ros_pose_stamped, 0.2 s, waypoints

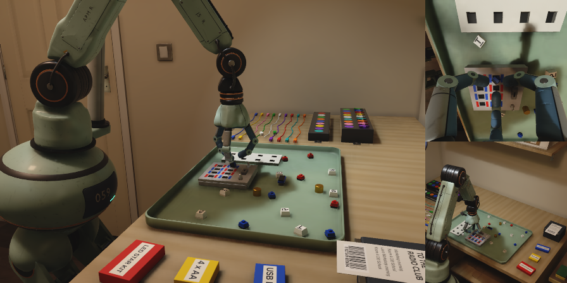R 392 113 47, 0 0 -100, 87 -50 0, 27, tips 0 -21 133, 18 10 133, -18 11 133. Base. Camera 644 -768 352, -32 91 -27, 95 32 -4
pose: {position: {x: 0.3921, y: 0.1126, z: 0.0469}, orientation: {x: -0.865, y: -0.502, z: -0.002, w: 0.001}}
gripper: {position: 0.0265}
thumb: {thumb_x: 0.0000, thumb_y: -0.0214, thumb_z: 0.1326}
index: {index_x: 0.0184, index_y: 0.0105, index_z: 0.1328}
middle: {middle_x: -0.0182, middle_y: 0.0109, middle_z: 0.1327}
base: {forward: 0.0000, left: 0.0000, turn_left: 0.000}

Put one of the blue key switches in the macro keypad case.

pose: {position: {x: 0.3922, y: 0.1124, z: 0.0350}, orientation: {x: -0.865, y: -0.502, z: -0.003, w: 0.000}}
thumb: {thumb_x: 0.0000, thumb_y: -0.0213, thumb_z: 0.1326}
index: {index_x: 0.0179, index_y: 0.0108, index_z: 0.1330}
middle: {middle_x: -0.0183, middle_y: 0.0109, middle_z: 0.1323}
base: {forward: -0.0001, left: 0.0002, turn_left: 0.000}
